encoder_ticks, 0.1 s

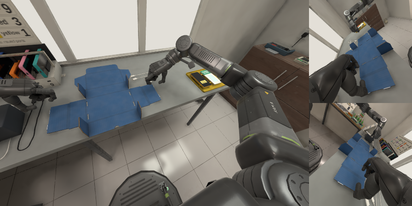R joints 96 54 -77 80 127 -76 -70, 553 -232 72, 2 16 -99, -2 99 16, 26, tips 17 19 106, 16 75 108, 6 44 75, -10 40 66, -22 39 60. L joints 102 57 -85 85 128 -67 -59, 558 227 88, 3 -17 -99, -17 97 -17, 26, tips 16 -18 106, 16 -75 107, 6 -44 74, -10 -40 66, -21 -39 60. Torso joints 141. Base. Head -24 40. Camera 186 -35 446, 53 -31 -79, -40 -91 10
3137,2664,1169,2961,3489,1186,1256,26,17,19,106,16,75,108,6,44,75,-10,40,66,-22,39,60,3211,2698,1084,3017,3500,1290,1376,26,16,-18,106,16,-75,107,6,-44,74,-10,-40,66,-21,-39,60,141,0,0,2048,1774,2504

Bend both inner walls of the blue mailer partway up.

3099,2652,1168,2921,3489,1190,1218,25,16,20,106,16,75,108,6,44,75,-10,40,66,-21,39,60,3154,2687,1099,2952,3533,1221,1232,26,16,-18,106,16,-75,107,6,-44,75,-10,-40,66,-21,-38,60,140,0,0,2048,1774,2504
